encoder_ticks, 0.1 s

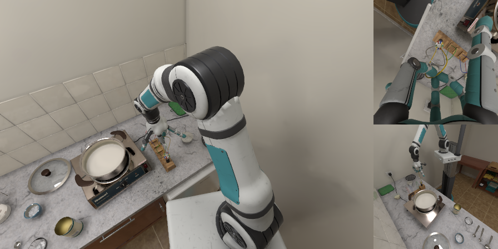R joints -29 28 109 -9 48 31, 496 208 300, -2 -15 -99, 100 8 -3, 3, tips 0 -9 133, 105 -34 136, 7 7 133, -7 7 133, -105 -34 136. Torso joints 971. Base. Camera 17 175 1001, 61 -11 -79, -18 -98 0
1718,2367,3293,1941,2595,2401,3,0,-9,133,105,-34,136,7,7,133,-7,7,133,-105,-34,136,971,0,0,2048

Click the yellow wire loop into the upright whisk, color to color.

1717,2385,3295,1938,2572,2406,0,0,-8,132,109,-35,131,4,6,132,-5,7,132,-109,-35,131,972,0,0,2048
